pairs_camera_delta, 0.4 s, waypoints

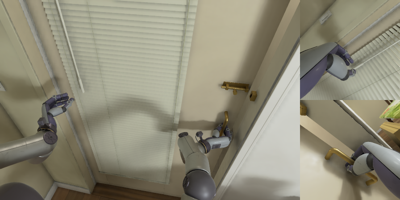R 368 127 1000, 39 -62 68, 92 26 -29, 0, tips 15 47 135, 23 55 138, 5 53 137, -12 52 134. L -351 -6 857, 58 -55 60, 81 40 -42, 22, tips 17 -32 136, 24 -71 138, 6 -71 137, -14 -71 134. Camera 1776, 1 -73 -68

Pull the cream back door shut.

R: position x=-6 y=+22 z=-25 thumb thumb_x=+5 thumb_y=+28 thumb_z=-14 index index_x=-2 index_y=-20 index_z=-10 middle middle_x=+0 middle_y=-8 middle_z=-5 ring ring_x=+0 ring_y=+0 ring_z=+0 | L: position x=-3 y=+15 z=-14 rotation rx=-0.1 ry=+0.1 rz=+0.1 grip=-1 thumb thumb_x=+0 thumb_y=+0 thumb_z=+0 index index_x=+0 index_y=+0 index_z=+0 middle middle_x=+0 middle_y=+0 middle_z=+0 ring ring_x=+0 ring_y=+0 ring_z=+0
